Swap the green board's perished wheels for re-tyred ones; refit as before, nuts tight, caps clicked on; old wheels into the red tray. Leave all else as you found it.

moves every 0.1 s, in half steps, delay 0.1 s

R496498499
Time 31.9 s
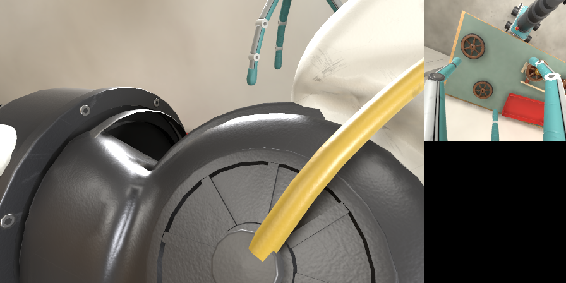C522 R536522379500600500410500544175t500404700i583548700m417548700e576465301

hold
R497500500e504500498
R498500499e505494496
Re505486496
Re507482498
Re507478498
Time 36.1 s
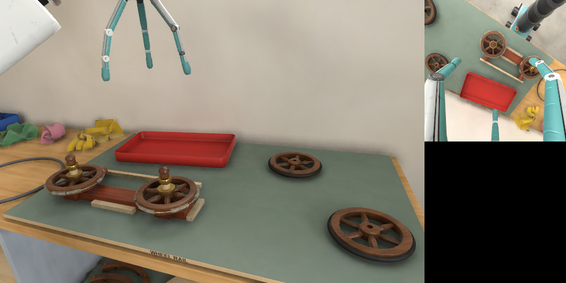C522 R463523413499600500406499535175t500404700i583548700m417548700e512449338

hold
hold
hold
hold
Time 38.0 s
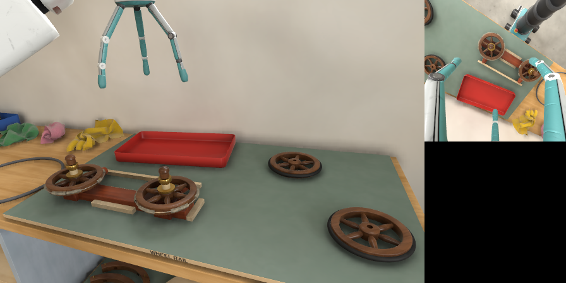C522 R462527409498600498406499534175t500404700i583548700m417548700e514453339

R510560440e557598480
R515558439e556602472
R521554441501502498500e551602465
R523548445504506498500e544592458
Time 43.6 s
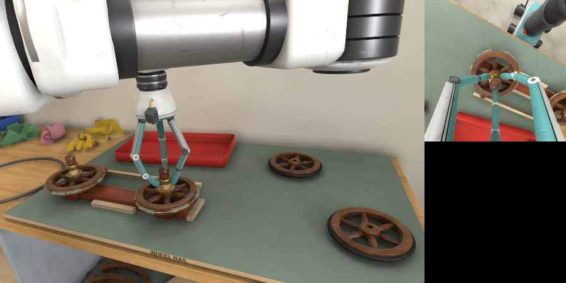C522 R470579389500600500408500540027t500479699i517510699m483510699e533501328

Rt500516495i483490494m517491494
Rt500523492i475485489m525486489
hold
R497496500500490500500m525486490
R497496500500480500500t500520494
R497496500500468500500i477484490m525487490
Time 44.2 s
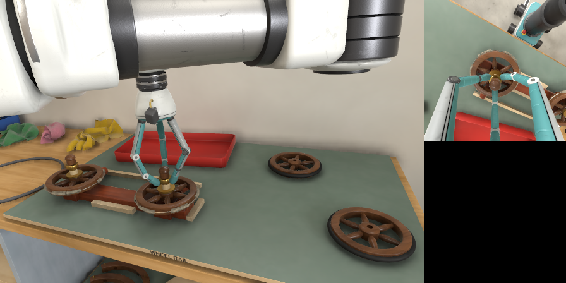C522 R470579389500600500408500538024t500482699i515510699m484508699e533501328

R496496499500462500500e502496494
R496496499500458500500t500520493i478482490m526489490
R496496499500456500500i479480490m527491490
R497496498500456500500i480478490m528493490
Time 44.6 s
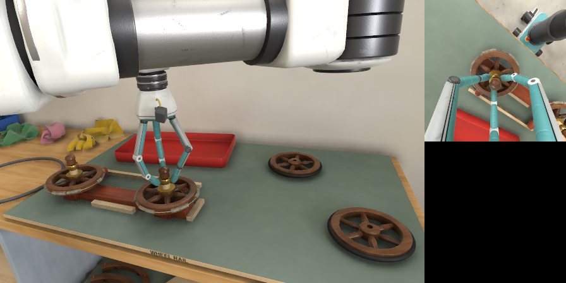C522 R470579389500600500402500517024t500482699i514512699m483506699e533500328

R497496498501456498500i482477490
R497496498501456498500
R496496499500456500500i482475490m529495490
R496496499500454500500i483475490m530497490
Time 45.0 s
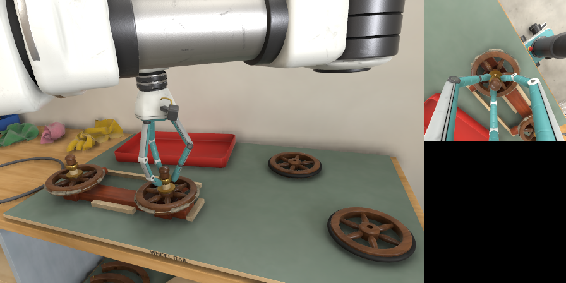C522 R470579389500600500401500490023t500482698i513513699m482504699e533501328

R496496499500454500500i484474490m532499490e501496496
R497498498500452500500i483472489m530501490
R498498496500452500500i483470488m528504491
R498498496500446500500i484468488m528506491
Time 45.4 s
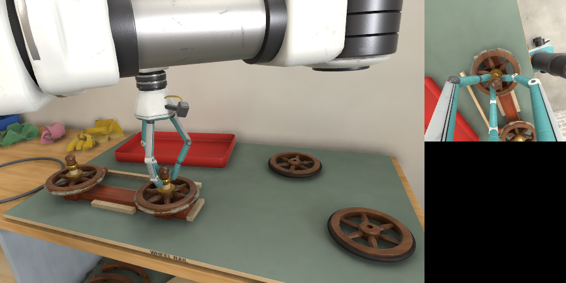C522 R470579389500600500407500462022t500482698i514515699m485502698e533500328

R498496496500442500500
R500498497501440498500m528507491
R500498497501442498500
R502498494500460497500t500518494m521497492
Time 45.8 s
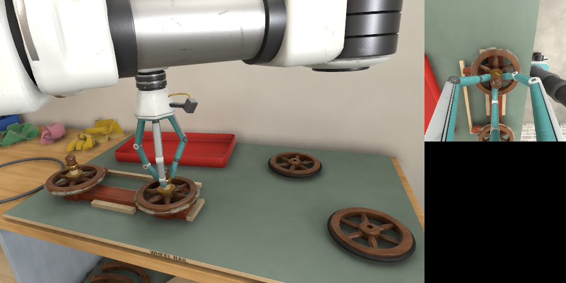C522 R469579389500600500426500433023t500483698i521510700m490510698e533500328

R505498494t500517495i472478488m515492494
Ri469483488m512490495
R506498495500500500500
Ri469484487m513490494
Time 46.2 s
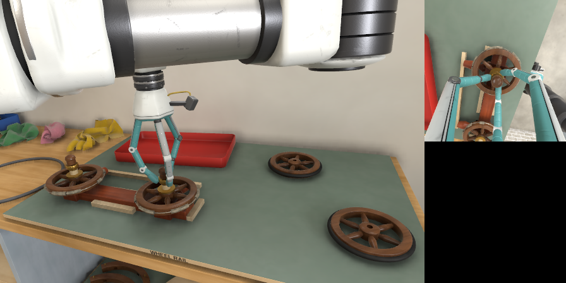C522 R468579389500600500439500420024t500484698i525505700m494512697e533501328

hold
R506498495498500499500
R504498495498486499500t501517494i470482487m516490493e504492495
R504498495500470497500
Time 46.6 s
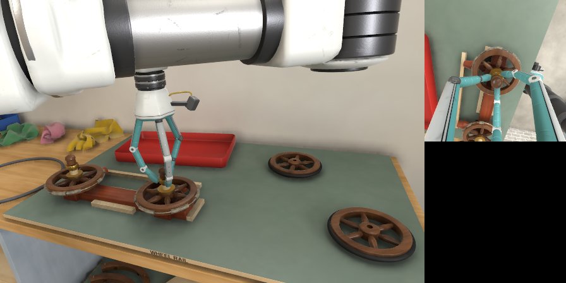C522 R469579389500600500440500420023t500484698i522509700m491511698e533501327

R504498495501446498500
R504498495501426498500
R504498498500404500500
R504498498498388499500e501500496
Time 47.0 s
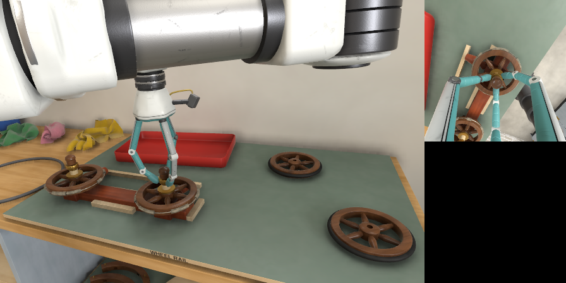C522 R469579389500600500467500406023t500484698i520511700m488509698e533500327

R504498501500378497500
R504498501501376498500t501517494m519493493
R503498500501374498500e501500496
R502498501501374498500t501517494m518494493
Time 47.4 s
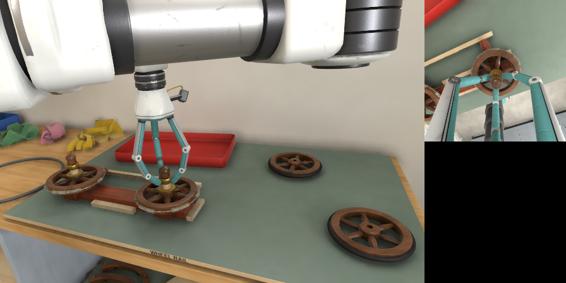C522 R469579389500600500539500408023t500484698i519511699m488509698e533500327

R503498502501374498500t501517495m518494494
R500498503500374500500t501517494m517494494e502498494
R500498503500374500500t501517494
R498498503502374501500t501517494
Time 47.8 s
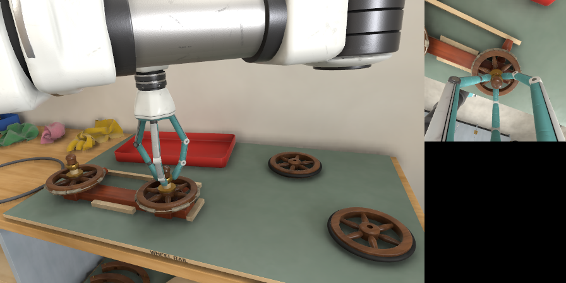C522 R470579388500600500593500464023t500484698i519511699m488509698e533500327

R498498503502374501500t501517494i473478487
R496498505502374501500t501516495m518494494e504496495
R495498504501374498500t501516495
R494498505501374498500t501516495
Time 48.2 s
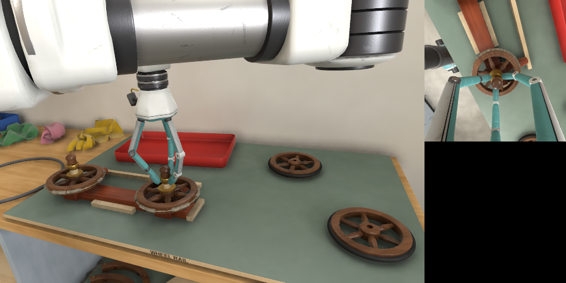C522 R470579388499600500591501542023t500484698i518512699m487509698e533499327

R494496505500374500500t501517494i474477487m518495494
R495498504502374501500t501517494e503496490
R493498502502374501500t501517494
R492496501502376501500t501517494
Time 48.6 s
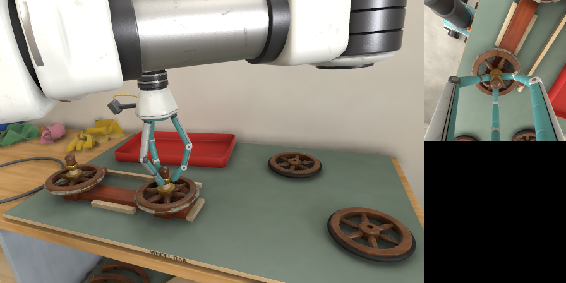C522 R470579388500600500534500594023t500483698i518512699m487509698e533499328

R492498501500390500500t501517494m518496494
R492498501500412500500t501517494i475477487
R491498498500446500500t501518494
R491498498500474500500t501518494
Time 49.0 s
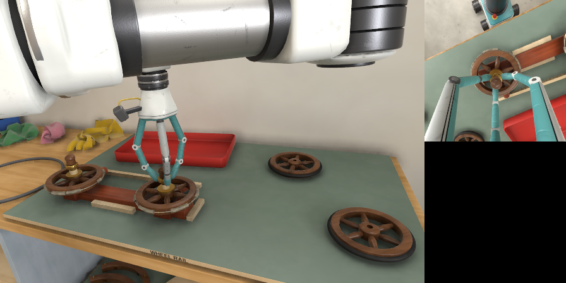C522 R470579389500600500465500594023t500483698i518511699m487509698e533499328

hold
hold
hold
R496498499
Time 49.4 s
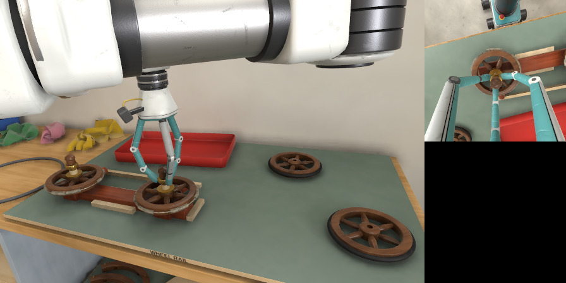C522 R470579389500600500454500589023t500482698i518510699m487508698e533499328

hold
Rt501518494i474477487m517497495
hold
R497498498500500500500
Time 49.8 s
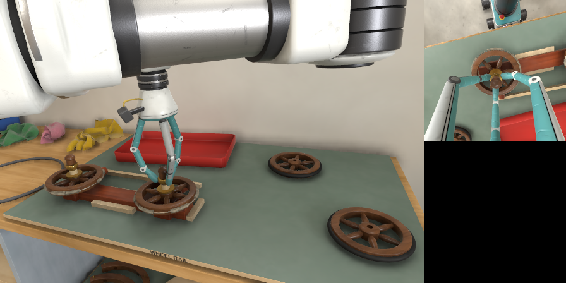C522 R470579389500600500454500589023t500483698i519510699m488509698e533499328

hold
hold
hold
R497498498500500500500
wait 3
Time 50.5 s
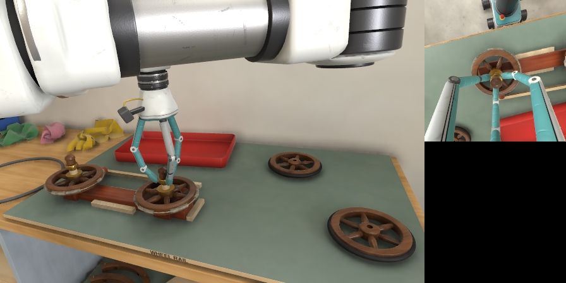C522 R471579389500600500454500589023t500483698i519510699m488509698e533499327

R494498498500508500500t501514495i478482490m513497496
R491498498500518500500t500505499i491493497m505499499
R490498500500542500500t500499500i500501500m499500500
R491498498500570500500t500499500i501501500m499501500
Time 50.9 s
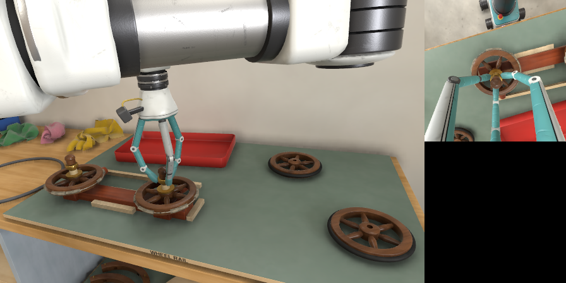C522 R470579389500600500460500592024t500482699i519510699m487509698e533499327

R493498500500600500500t500499500i502501500m499502500
R494496501500622500500t500499500i503501500m499501500e503500492
R497496500500632500500t500498500i503502500m498501500
R497498500500636500500t500498499i501501500m498501499
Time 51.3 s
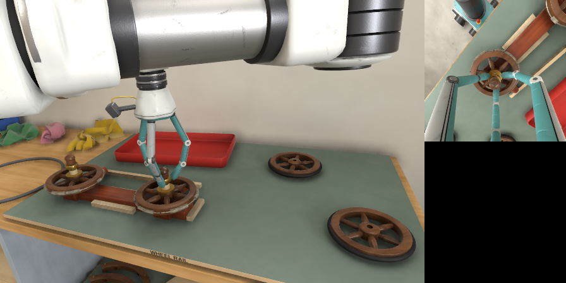C522 R470579389500600500523500597031t500478699i522511700m485512699e533500328

R497498498500636500500e503502490
R498498499500636500500
R498498499500636500500t500501500
R497500498500638500500e503500492
